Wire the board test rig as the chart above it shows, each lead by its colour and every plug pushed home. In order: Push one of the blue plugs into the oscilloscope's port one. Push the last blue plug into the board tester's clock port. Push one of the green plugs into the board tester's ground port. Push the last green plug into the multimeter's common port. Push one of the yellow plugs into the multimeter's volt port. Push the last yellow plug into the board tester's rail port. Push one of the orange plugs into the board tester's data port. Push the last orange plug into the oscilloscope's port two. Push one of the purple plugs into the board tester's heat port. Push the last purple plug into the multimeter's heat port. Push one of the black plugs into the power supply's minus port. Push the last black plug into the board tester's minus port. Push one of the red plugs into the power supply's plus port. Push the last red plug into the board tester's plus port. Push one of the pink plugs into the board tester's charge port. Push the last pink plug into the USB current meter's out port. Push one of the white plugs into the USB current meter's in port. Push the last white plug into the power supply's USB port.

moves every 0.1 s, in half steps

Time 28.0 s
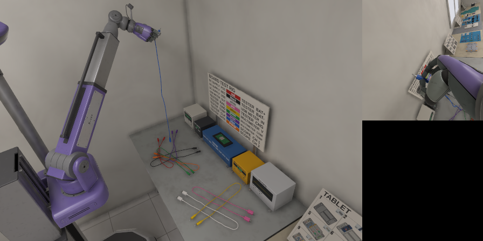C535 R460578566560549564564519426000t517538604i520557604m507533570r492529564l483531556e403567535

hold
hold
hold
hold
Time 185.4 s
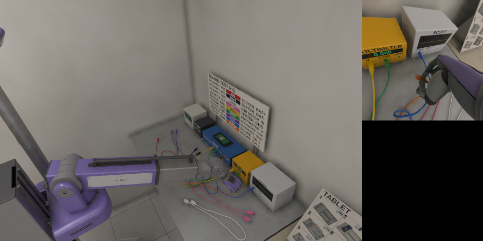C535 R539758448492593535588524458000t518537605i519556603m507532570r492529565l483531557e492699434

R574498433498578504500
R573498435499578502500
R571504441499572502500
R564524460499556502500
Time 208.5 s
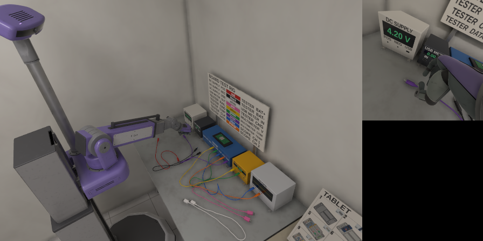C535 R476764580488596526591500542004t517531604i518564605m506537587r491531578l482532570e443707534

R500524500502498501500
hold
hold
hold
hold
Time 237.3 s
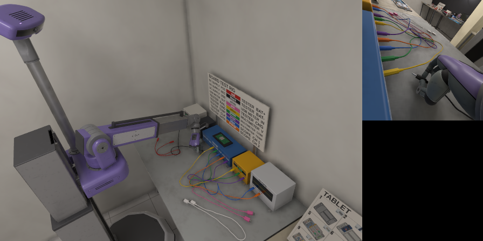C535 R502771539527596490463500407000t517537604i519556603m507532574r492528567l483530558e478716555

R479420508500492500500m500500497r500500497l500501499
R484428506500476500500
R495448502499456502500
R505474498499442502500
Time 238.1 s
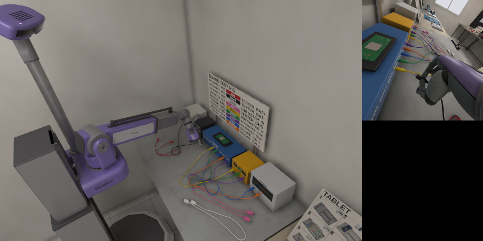C535 R502758540527596506522500402000t517538604i519556603m507532570r492529565l483531557e462703547

R521516499500444500500
R527538504500464500500
R527552508500482500500
R524550509
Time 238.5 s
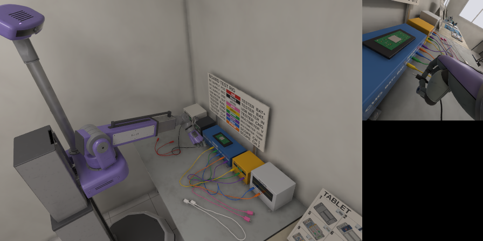C535 R506764542523596512547500412000t517538604i519556603m507532570r492529565l483531557e461708542

R515534505
hold
hold
hold
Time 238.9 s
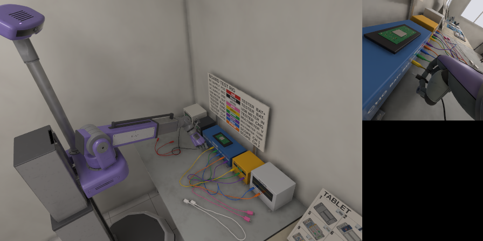C535 R508768543523596512548499412000t517538604i519556603m507532570r492529565l483531557e463712543

R507502503504502497500
R516504508502504496500
R520504509502504496500
R520500509
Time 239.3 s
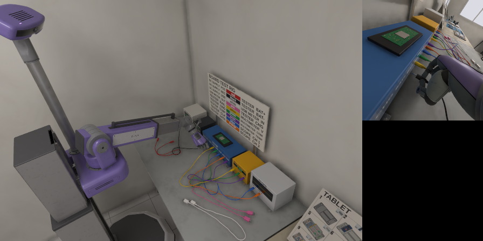C535 R511769544525596513546499411000t517538604i519556603m507532570r492529565l483531557e465713544

R517498506t503520483i504483489r500500498
R513498504
hold
hold
hold
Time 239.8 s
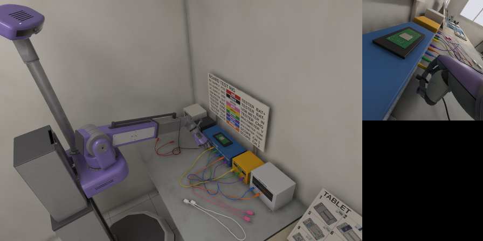C535 R513769545526596513546500411000t517538605i519556604m507532570r492529564l483531557e467713546

R503500499
R507500503500504500500
R511498505500506500500
R513498506500508500500
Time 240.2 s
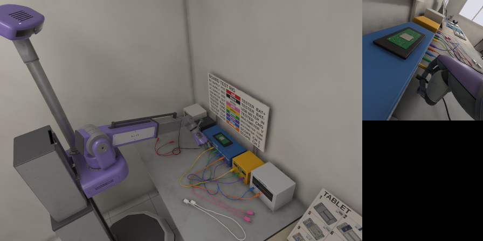C535 R514769546526596512545499411000t517538605i519556604m507532570r492529564l483531557e468713547

R513498504500508500500
R514498507500506500500
R516500508500506500500
R518500509500508500500
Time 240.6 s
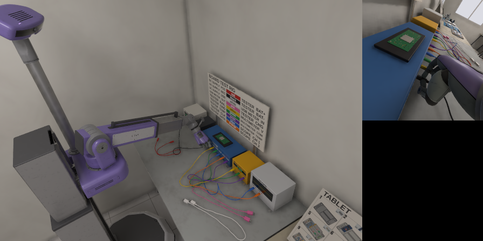C535 R515769547527596511541499409000t515538604i519557604m507532570r492529564l483531557e471713549

hold
R512500503
Rt506518485i505481484
hold
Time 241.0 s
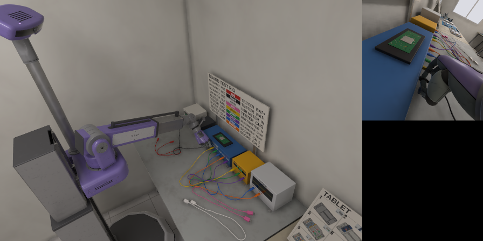C535 R516769547527596510538499407000t514538604i519557604m507532570r492529564l483531557e472713550

hold
R507502503t503510493i502490493r500500499
R504502502t500501500i500500501r500500499
R500502500t500499500r499500500
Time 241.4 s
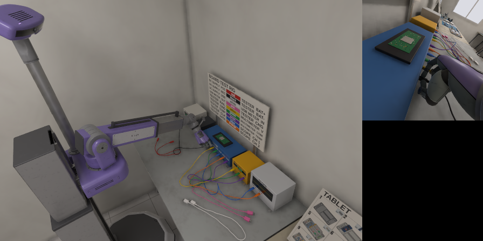C535 R516769547527596510538499407000t514538605i520557604m507532570r493529564l483531557e472713550

R499502497i498501501r499500500
Rt500499499i499501500r500500499
R499502497t500498500i499502500r500500499
Rt500495500i498506501m500500501r500500501l500500501
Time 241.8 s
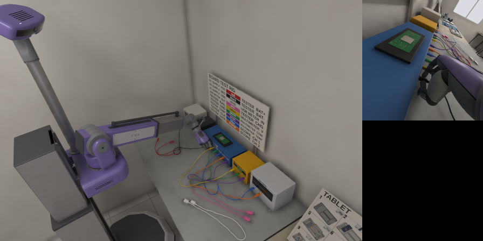C535 R516769547527596510538499408000t514535604i519559604m507532570r492529564l483531557e471713550

R498500499t502493500i499507501m500500503r499501505l500500502
Rt503495500i499506501m500502511r499501506l500500509
Rt503499500i500501500m500501508l500500506
R499494497m500501508r500502508l500501509
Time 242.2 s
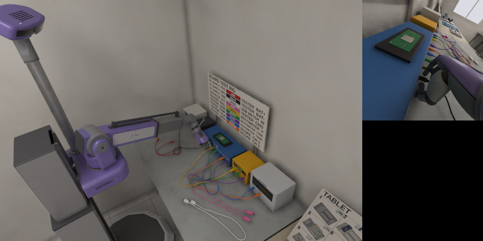C535 R516769547527596510538499408004t517530605i518565605m507533579r492530571l482531563e471714550

R495476496m500501506r500502507
R489456495r500501504l500501506
R471444500500496500500r500500502
R449446509500490500500m499501502r500500501l500501502
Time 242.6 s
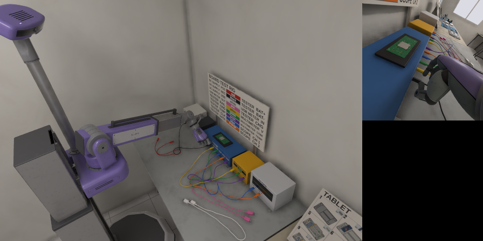C535 R512761547527596511540499408003t517531605i518565605m507534584r492531578l482532569e469708549

R419464521502480501500m499501502l500501502
R394484531502472501500
R381496536500470500500m500502502
R378500537500468500500
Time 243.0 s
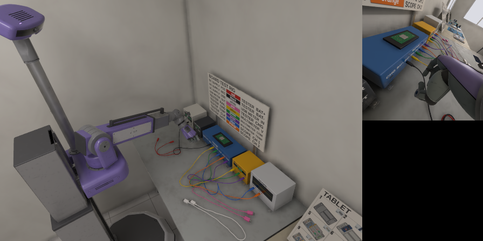C535 R492758553525596515555499416004t517531604i518565605m506535586r492531579l482532570e450703548

R377500539502468501500
R377498539502468501500
R379498540501468503500
R380500538501468503500
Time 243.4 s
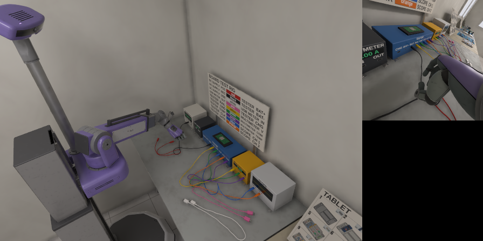C535 R468758561521596520572499430004t517531604i518565605m506536587r492531579l482532570e427702547

R380500538501468503500
R380500538502468501500
R381500541501468503500
R379500544501468503500
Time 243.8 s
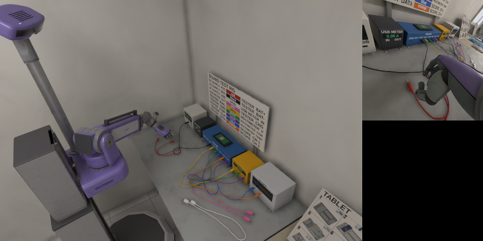C535 R445758569516596524585499447004t517531604i518565605m506536587r492531579l482532570e406702546

R384500549501468503500
R391502548501470503500
R409516536501474503500
R430530522501480503500
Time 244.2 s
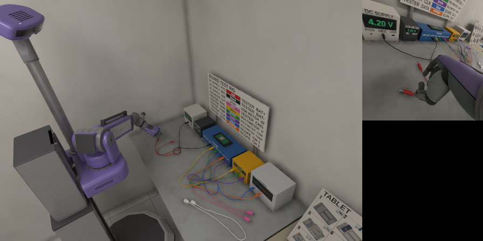C535 R425760577511596527593500463004t517531604i518565605m506536587r492531579l482532570e390702548

R461542503
R483542494
R497528492500498500500
hold
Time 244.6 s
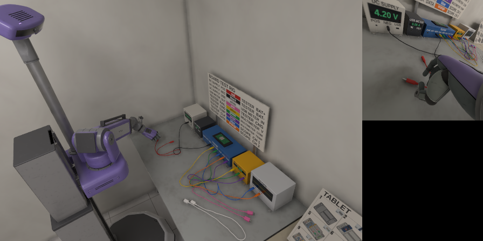C535 R421767577510596528594500467004t517531604i518565605m506536587r492531579l482532570e386708547

hold
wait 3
R503500499
hold
hold
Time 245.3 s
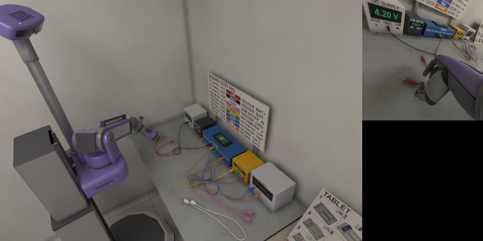C535 R421767577510596527594500467004t517531604i518565605m506536587r492531579l482532570e386709547

hold
R503514512t500499500i500501500
R507530523
R508540526
R507540519
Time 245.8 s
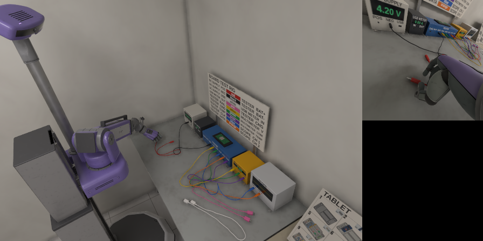C535 R422772581510596527594500467005t517530604i518565605m506536587r492531579l482532570e387713551

R503532508502500501500
R502524501
R501512498
hold
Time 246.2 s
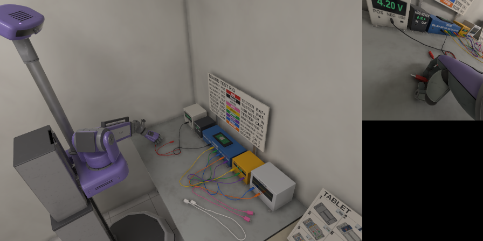C535 R423777582510596528594500467005t517530604i518565605m506536587r492531579l482532570e387717552

hold
R500500500t500504500i500497500
R500498500t500505500i500495500
hold
Ri501495499
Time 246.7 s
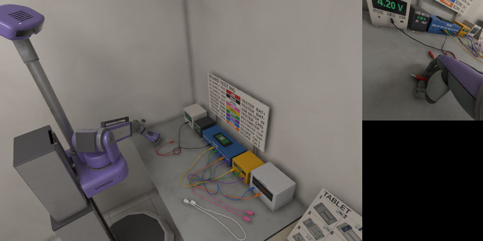C535 R422777582510596528594500467000t517535604i518561605m506536587r492531579l482532570e387717552

Ri501495499
Ri500497499
Rt501505496i501493496m500499498r500499498l501500499
Rt502513491i503487490m500498496r500499496l501499496
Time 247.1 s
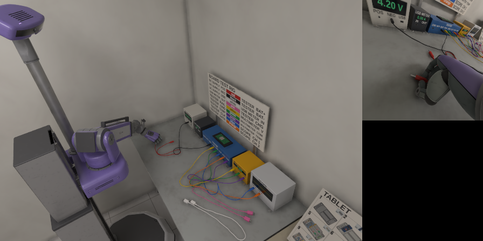C535 R423777582510596528594500467000t518535604i519557604m506536586r492531578l482532570e387717552

Rt502519487i504482486m500498496
Rt502518488i504484488m500498496r500499496l502499496
Rt502521486i504483488m500498496r500499496l502500496
Rm500498496r500499496l501500496
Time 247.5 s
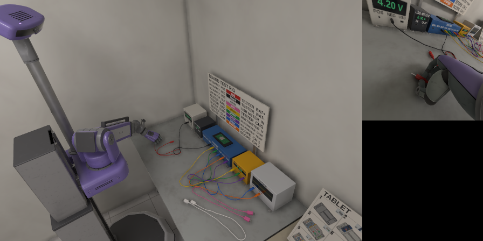C535 R422777582510596528594500467000t518536604i519556602m506533581r492530573l484531564e387717552

Rt502521485m500499496r500499496l501499496
R501488498m500499496r500499496l500499496
R501468498t502521484m500499496r500499496l500500496
R501442498m500499496r500499496
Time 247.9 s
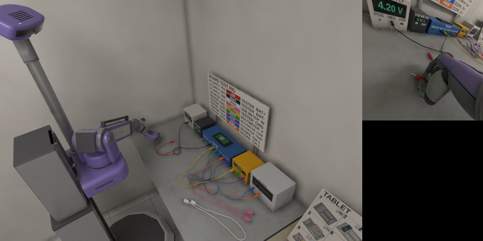C535 R423773582509596528594500467000t518537605i519556603m507532576r492529569l483531559e387715552

R501422498m500499496r500499496l500500498
R513418511501506503500
R535430534502518505500m500500497r500500497l500500499
R558454559503530508500
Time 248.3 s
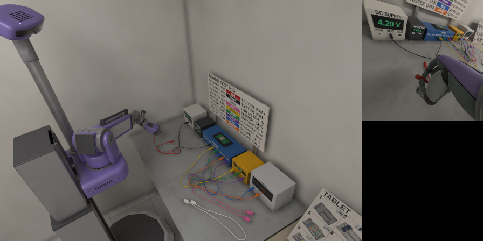C535 R426759586509596528592503460000t518537605i519556603m507532572r492528566l483531557e390703555

R576480576504540511500
R585496587504544511500t502520483m500501498r500501498
R589500591506546510500
R588502589508544511500
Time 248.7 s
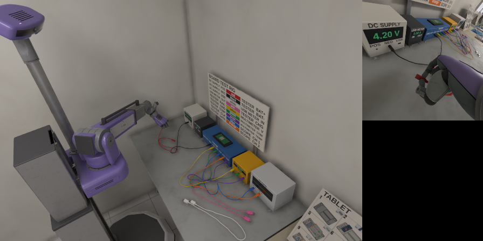C535 R443758603510596528575511435000t518537604i519556603m507532570r492529565l483531557e406701578

R587500586509544509500
R586502585509544509500
R584504584510542507500
R574518568508534506500
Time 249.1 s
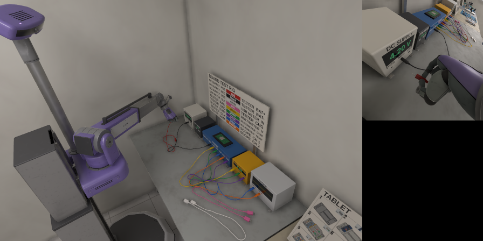C535 R459759620513595530553519417000t518538605i519556603m507533570r492529564l483531557e425701601

R555536546505520503500
R539546525504510502500
R525544512
R515530505
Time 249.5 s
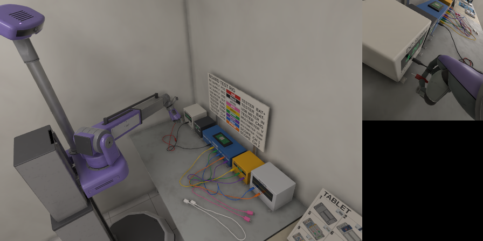C535 R467768625514594530547521414000t518538605i519556603m507533570r492529564l483531557e434708609

R506514501
Rt502520482i504483488r500500498
hold
hold
hold
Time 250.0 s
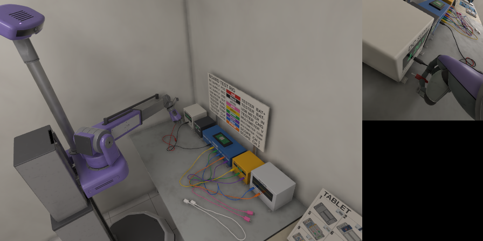C535 R467769626514594531547521414000t519538605i519556603m507533570r492529564l483531556e435710610

hold
R499496497
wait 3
R505500503503500495500
R512500508506502487500
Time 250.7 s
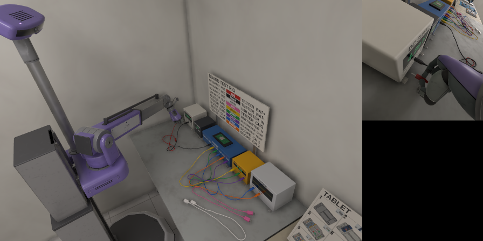C535 R468769626516594531547521414000t519538605i519556603m507533570r492529564l483531556e435710610

R515500510
R516500508
R515498505501500498500
R512498503
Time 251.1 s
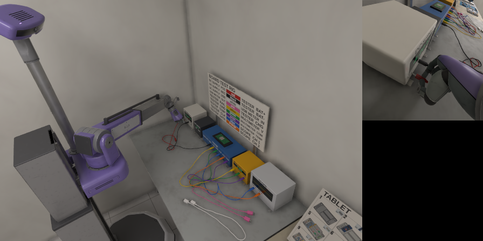C535 R471769628520592533548520414000t519538605i519556603m507533570r492529564l483531556e436711611

R506498501
R504498500t502520481i504483489
hold
hold
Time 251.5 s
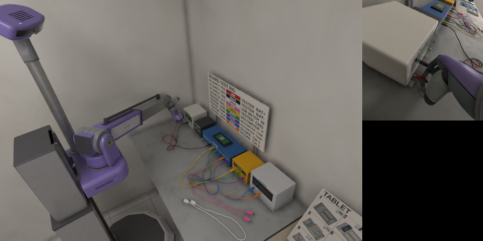C535 R472769628520592533548520414000t519538605i519557604m507533570r492529564l483531556e436711611

hold
R502496501
R505496503500504500500
R509498504500506500500
R513498504500508500500
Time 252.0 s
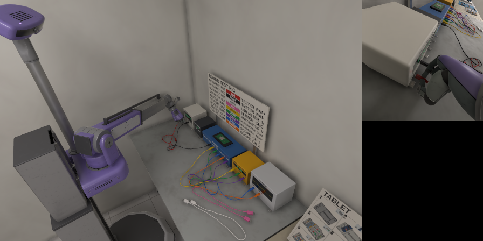C535 R473769629521592532545520413000t518538605i519557604m507533570r492529564l483531556e437711612

R513498504500508500500
R515498505502508501500
R516498508502506501500
R518498509500506500500
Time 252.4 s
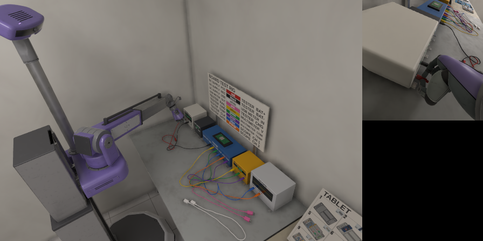C535 R474769629522592532541521411000t517538604i519557604m507533570r492529564l483531556e439711614

R516498508500506500500
R512500503
hold
hold
hold
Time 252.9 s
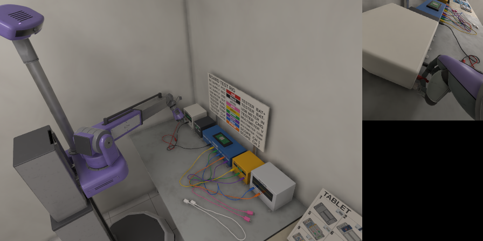C535 R475769630523592531539521410000t516538604i519557604m507533570r492529564l483531556e440711615

R508500502t502512492i502490495r500500499
R504500500t501500500i500499500r500500501
R501500498t500499500i500501500r499500500
R496500498r500500499
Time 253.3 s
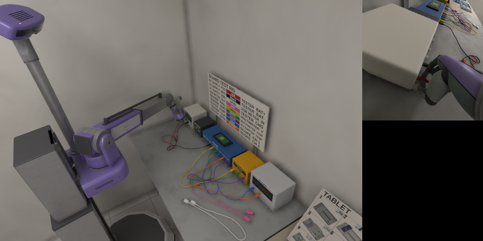C535 R475769629523592531539521410000t516537605i519558604m507533570r492529565l483531557e440711615

Rt501499499i500501500r500500499
Ri500501500
R499500497t500495500i499505501m500500501r500500501
Rt500493500i499507501m500500503r499501505l500500502
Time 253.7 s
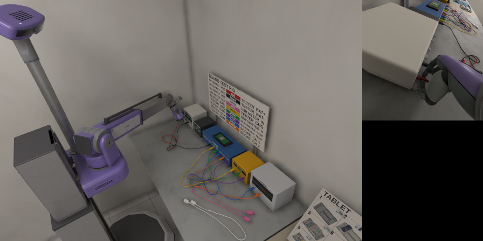C535 R474769629523592531539521410000t517534604i518561605m507533570r493529565l483531557e440711615

Rt501495500m500502511l500500508
Rt501499499m500501507l500500506
R499494497m500503511r500502508l500501509
R495474496t500501500r500501507
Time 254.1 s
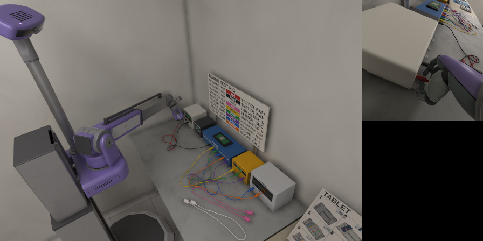C535 R474769629523592531539521410004t517531604i518566605m507534581r492530573l483531565e439711615

R491452491500496500500m499502507r500501506
R483442485500482500500i500499500l500501504
R476448475498466499500i500498500
R472466467498446499500m500501501
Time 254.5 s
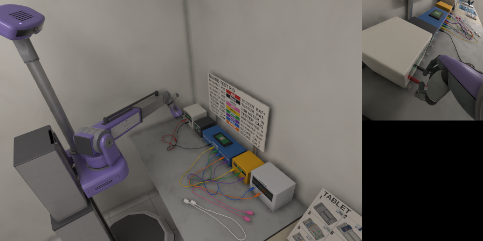C535 R471759626518593533552520417004t517531604i518565605m506536586r492531578l482532569e436703610

R472482462498432499500
R474496461499426497500l500501501
R480498464497424496500
R485498466497424496500
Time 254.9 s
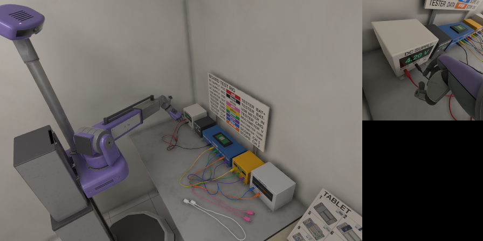C535 R465758620501593536586517452004t517531604i518564605m506536586r492531578l482532570e430701591

R489498468499424497500
R492498470499422497500
R496496471499422497500
R501498474502422496500
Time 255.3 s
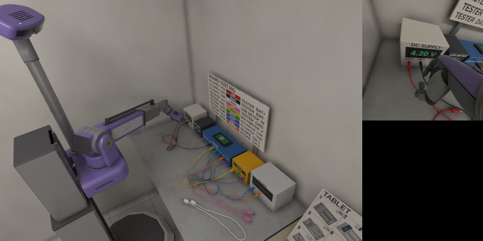C535 R463758614485594531599515501004t517531604i518564605m506536586r492531578l482532570e432701575

R506498478502424496500
R509498480502424496500
R513498482501424498500
R511498481503422499500
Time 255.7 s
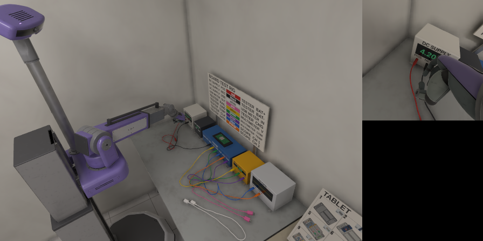C535 R464758610474594520586513550004t517531604i518564605m506536586r492531578l482532570e441701564

R509498482504422497500
R501498479504422497500
R495498478503422499500
R492496476504422500500
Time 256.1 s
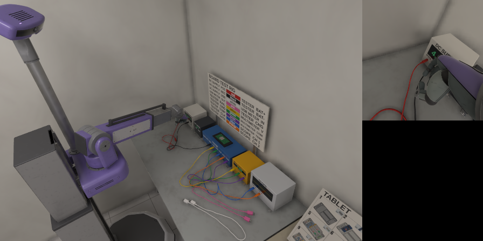C535 R464758606469595506550511586004t517531604i518564605m506536586r492531578l482532570e453702558

R492496476504422502500
R491498473504422502500
R491498473504422502500
R488498474504422502500
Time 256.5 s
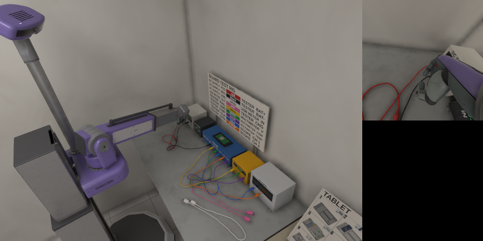C535 R462758601470595493500508600004t517531604i518564605m506536586r492531578l482532570e463702558

R488498474504422502500
R488498474503422504500
R488496474504422502500
R489496472504422500500
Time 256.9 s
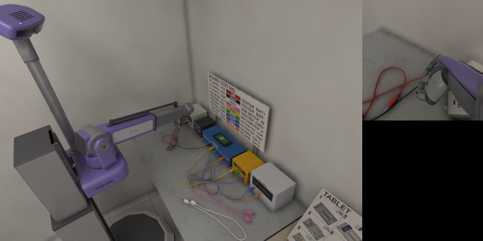C535 R460758596478596482451505587004t517531604i518564605m506536586r492531578l482532570e471703564

R487496472506422496500
R485496471507422495500
R484496473506424496500
R487496472502422501500
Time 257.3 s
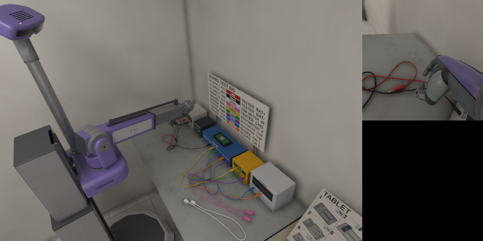C535 R458758590492597479414504552004t517531604i518564605m506536586r492531578l482532570e472702570

R489498472496422505500
R489498472490424506500
R486500473488426506500
R489510477491434505500
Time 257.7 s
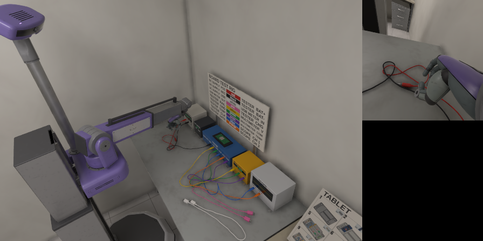C535 R456759585502596473400503503004t517531604i518564605m506536586r492531578l482532570e469704580

R490524480494448504500
R495538487495470502500
R498542495495486502500
R501530498
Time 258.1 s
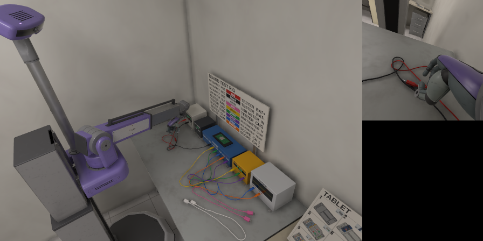C535 R455766583505596471401501484004t517531604i518564605m506536586r492531578l482532570e466710585

R499512497499500502500
hold
hold
hold
R503514488500502500500t501498500i500501500
